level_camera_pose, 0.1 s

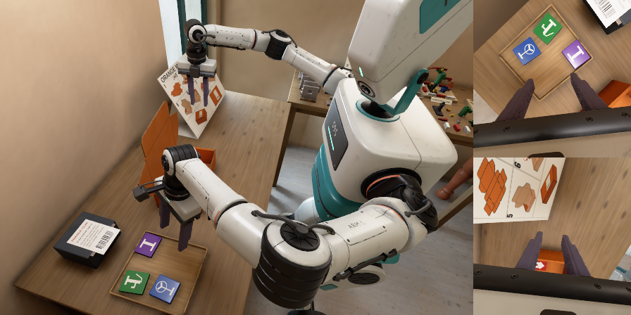R -115 546 845, 0 100 0, 99 0 -13, 40. L -135 631 329, -15 98 -14, -68 0 73, 76. Base. Camera 1547, 4 71 71, 100 -6 0
R471636461500600500599500487040 L466658332485598486432500573076 B500500500

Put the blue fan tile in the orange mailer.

L465660320488598484419500558076
